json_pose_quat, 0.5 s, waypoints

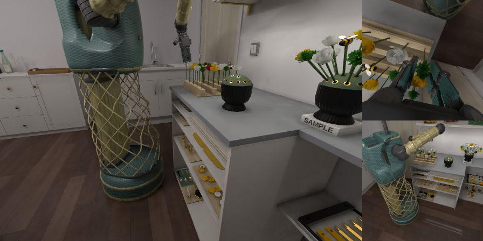R 475 164 1079, 17 11 -98, -49 87 1, 31. Base. Camera 734 -1091 1146, -22 89 -40, 97 23 -1
{"arm": {"position": [0.475, 0.164, 1.079], "rotation": [0.094, -0.252, 0.963, 0.030], "gripper": 0.031}, "base": [0.000, 0.000, 0.000]}

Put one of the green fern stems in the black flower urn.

{"arm": {"position": [0.511, 0.028, 1.116], "rotation": [0.004, -0.156, 0.982, 0.104], "gripper": 0.030}}
